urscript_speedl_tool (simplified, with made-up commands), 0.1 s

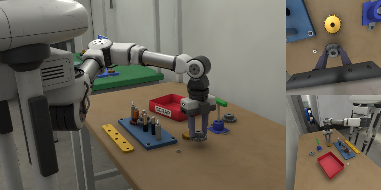R 165 464 1041, 0 100 0, 92 1 40, 38. Base. Camera 1340, -2 30 95, 100 5 0

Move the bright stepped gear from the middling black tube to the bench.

speedl(in_tool([-0.001, 0.002, 0.068, 0.00, 0.00, 0.00]), a=5)
rq_move(193)
set_base([0.000, 0.000, 0.00])
